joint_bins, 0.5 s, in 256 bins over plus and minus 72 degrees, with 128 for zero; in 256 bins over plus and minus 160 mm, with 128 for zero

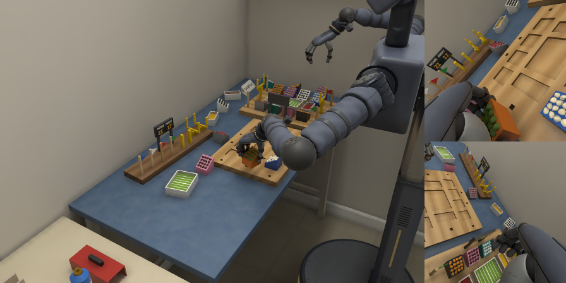R joints 87 99 -72 133 97 -63 6, 380 -329 323, 0 0 -100, 87 50 0, 61, tips 15 8 124, 21 84 125, 4 85 125, -13 85 121, -27 87 109. L joints 57 68 -83 124 39 -49 47, 455 222 106, 0 0 -100, -92 40 0, 48, tips 16 -15 124, 21 -79 125, 4 -78 125, -13 -78 121, -28 -75 109. Torso joints 800. Base. Camera -65 1410 976, 43 -73 -53, -87 -49 -3

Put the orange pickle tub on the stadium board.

128 128 128 128 128 128 128 163 128 128 128 128 128 128 128 128 128 128 128 128 128 128 128 140 100 120 128 149 126 92 89 128 128 128 128 128 128 128 128 128 128 128 128 128 128 128 128 128 128 128
